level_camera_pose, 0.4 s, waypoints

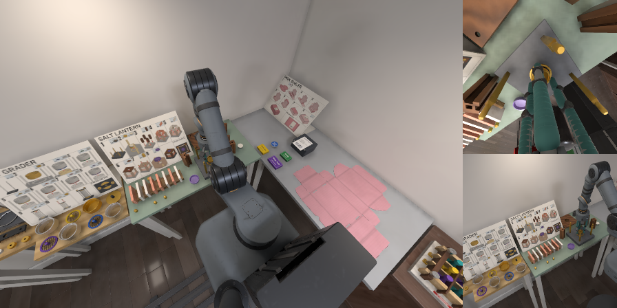R -127 774 536, 0 100 1, 85 0 52, 44. Base. Camera 839, 0 81 59, 100 0 0
R468693384500600501585500552044 B500500500

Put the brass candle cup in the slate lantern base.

R468697383500600501585500552034
